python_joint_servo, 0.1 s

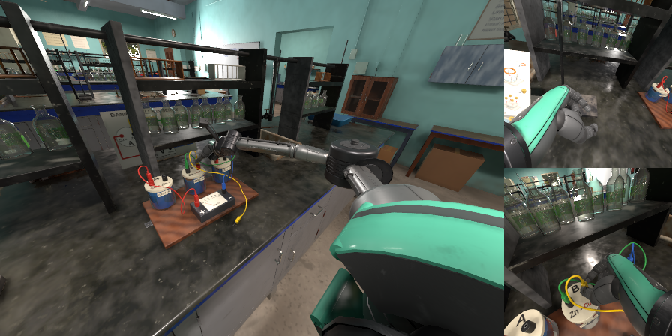R joints 89 62 -90 86 51 -37 104, 685 -330 162, 51 50 -70, 71 -70 2, 0, tips 15 37 124, 16 57 125, 7 45 63, -10 43 56, -22 42 51. L joints -6 51 35 128 80 -74 48, 429 304 222, 18 -68 -71, -97 -26 1, 16, tips 15 -25 124, 15 -69 125, 6 -43 74, -10 -40 66, -21 -39 59. Torso joints 288. Base. Head -43 27. Camera 102 -62 488, 62 -61 -50, -68 -73 5
right.servo_j([1.557, 1.089, -1.567, 1.501, 0.897, -0.647, 1.814])
right.gripper.move(0.000)
right.move_thumb(0.015, 0.037, 0.124)
right.move_index(0.016, 0.057, 0.125)
right.move_middle(0.007, 0.045, 0.063)
right.move_ring(-0.010, 0.043, 0.056)
right.move_little(-0.022, 0.042, 0.051)
left.servo_j([-0.102, 0.897, 0.617, 2.235, 1.388, -1.283, 0.836])
left.gripper.move(0.016)
left.move_thumb(0.015, -0.025, 0.124)
left.move_index(0.015, -0.069, 0.125)
left.move_middle(0.006, -0.043, 0.074)
left.move_ring(-0.010, -0.040, 0.066)
left.move_little(-0.021, -0.039, 0.059)
torso.move(0.288)
base.move(0.000, 0.000, 0.000)
head.move(-0.749, 0.470)

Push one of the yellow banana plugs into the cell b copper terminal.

right.servo_j([1.542, 1.084, -1.571, 1.492, 0.888, -0.638, 1.821])
right.move_thumb(0.019, 0.065, 0.111)
right.move_index(0.022, 0.029, 0.111)
left.servo_j([-0.098, 0.902, 0.610, 2.232, 1.386, -1.281, 0.839])
left.move_index(0.015, -0.068, 0.125)
left.move_middle(0.006, -0.044, 0.074)
head.move(-0.747, 0.470)
